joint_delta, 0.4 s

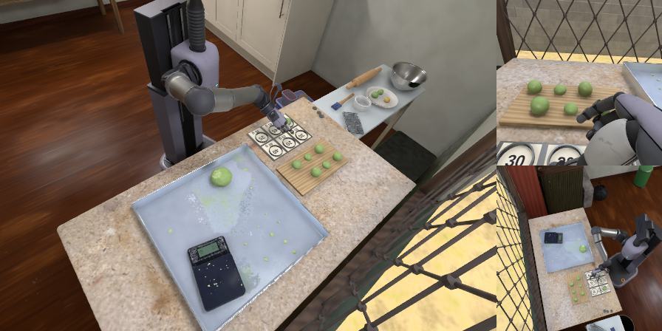R joints 120 33 61 125 45 69 -17, 513 14 100, 45 54 -71, 76 -65 0, 37, tips 12 5 105, 12 74 105, 6 36 63, -8 34 56. Torso joints 597. Base. Camera 701 -772 863, -24 54 -81, 85 52 10

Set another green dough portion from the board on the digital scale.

R504607441455475492478499t500500500i500500500m500500500r500500500
